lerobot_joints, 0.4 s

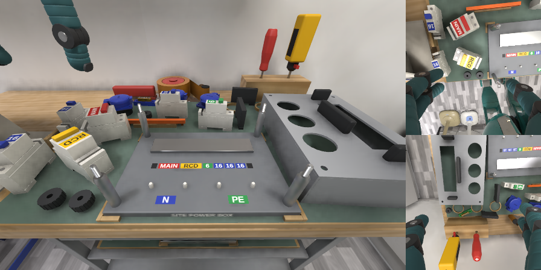R joints 129 61 -106 90 122 -82 -44, 497 -185 279, 0 0 -100, 0 100 0, 126, tips 0 -75 146, 12 74 147, -12 74 147. L joints 129 71 -109 126 -69 68 -28, 364 175 190, 0 0 -100, -14 -99 0, 91, tips 0 57 146, 12 -51 147, -12 -51 147. Torso joints 471. Base. Head 0 37. Camera 195 0 215, 80 0 -60, 0 -100 0
{"right_j1.pos": 129.4, "right_j2.pos": 61.3, "right_j3.pos": -106.0, "right_j4.pos": 89.6, "right_j5.pos": 121.6, "right_j6.pos": -82.2, "right_j7.pos": -43.5, "right_grip.pos": 100, "right_thumb_x.pos": 0.0, "right_thumb_y.pos": -74.9, "right_thumb_z.pos": 145.6, "right_index_x.pos": 11.5, "right_index_y.pos": 73.6, "right_index_z.pos": 146.7, "right_middle_x.pos": -11.5, "right_middle_y.pos": 73.6, "right_middle_z.pos": 146.7, "left_j1.pos": 128.5, "left_j2.pos": 70.9, "left_j3.pos": -109.4, "left_j4.pos": 125.8, "left_j5.pos": -69.2, "left_j6.pos": 67.6, "left_j7.pos": -27.8, "left_grip.pos": 72, "left_thumb_x.pos": 0.0, "left_thumb_y.pos": 57.0, "left_thumb_z.pos": 146.0, "left_index_x.pos": 11.5, "left_index_y.pos": -50.7, "left_index_z.pos": 146.9, "left_middle_x.pos": -11.5, "left_middle_y.pos": -50.7, "left_middle_z.pos": 146.9, "t1.pos": 470.8, "forward.pos": 0.0, "left.pos": 0.0, "turn_left.pos": 0.0, "pan.pos": -0.1, "tilt.pos": 37.1}

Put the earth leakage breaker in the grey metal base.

{"right_j1.pos": 129.4, "right_j2.pos": 61.3, "right_j3.pos": -106.0, "right_j4.pos": 89.6, "right_j5.pos": 121.6, "right_j6.pos": -82.2, "right_j7.pos": -43.5, "right_grip.pos": 100, "right_thumb_x.pos": 0.0, "right_thumb_y.pos": -74.9, "right_thumb_z.pos": 145.6, "right_index_x.pos": 11.5, "right_index_y.pos": 73.6, "right_index_z.pos": 146.8, "right_middle_x.pos": -11.5, "right_middle_y.pos": 73.6, "right_middle_z.pos": 146.8, "left_j1.pos": 124.9, "left_j2.pos": 70.2, "left_j3.pos": -111.1, "left_j4.pos": 126.7, "left_j5.pos": -74.5, "left_j6.pos": 64.2, "left_j7.pos": -33.1, "left_grip.pos": 53, "left_thumb_x.pos": 0.0, "left_thumb_y.pos": 44.1, "left_thumb_z.pos": 146.0, "left_index_x.pos": 11.5, "left_index_y.pos": -39.3, "left_index_z.pos": 146.9, "left_middle_x.pos": -11.5, "left_middle_y.pos": -39.3, "left_middle_z.pos": 146.9, "t1.pos": 470.9, "forward.pos": -0.2, "left.pos": -0.2, "turn_left.pos": 0.0, "pan.pos": -0.1, "tilt.pos": 37.0}
